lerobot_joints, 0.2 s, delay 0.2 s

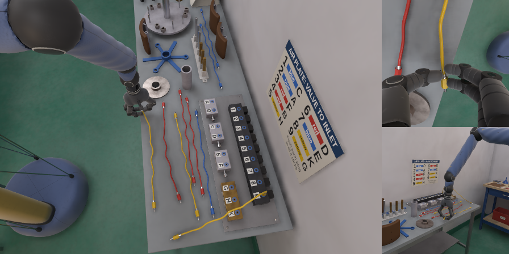R joints 5 100 -61 104 -33 -2 -19, 327 -791 30, 1 1 -100, -44 90 0, 4, tips 0 -16 158, 15 7 160, -15 14 160. Torso joints 900. Base. Camera -267 -1114 1041, 47 6 -88, 11 -99 -1
{"j1.pos": 4.8, "j2.pos": 99.9, "j3.pos": -60.6, "j4.pos": 104.1, "j5.pos": -32.9, "j6.pos": -1.6, "j7.pos": -19.3, "grip.pos": 3, "thumb_x.pos": 0.0, "thumb_y.pos": -16.1, "thumb_z.pos": 158.4, "index_x.pos": 15.2, "index_y.pos": 6.8, "index_z.pos": 160.3, "middle_x.pos": -15.2, "middle_y.pos": 13.7, "middle_z.pos": 159.6, "t1.pos": 899.5, "forward.pos": 0.0, "left.pos": 0.0, "turn_left.pos": 0.0}

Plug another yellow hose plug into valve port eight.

{"j1.pos": 4.9, "j2.pos": 100.2, "j3.pos": -60.5, "j4.pos": 104.2, "j5.pos": -33.1, "j6.pos": -1.3, "j7.pos": -19.3, "grip.pos": 0, "thumb_x.pos": 0.0, "thumb_y.pos": -13.6, "thumb_z.pos": 157.4, "index_x.pos": 15.2, "index_y.pos": 3.7, "index_z.pos": 158.9, "middle_x.pos": -15.2, "middle_y.pos": 10.6, "middle_z.pos": 158.6, "t1.pos": 899.5, "forward.pos": 0.0, "left.pos": 0.0, "turn_left.pos": 0.0}
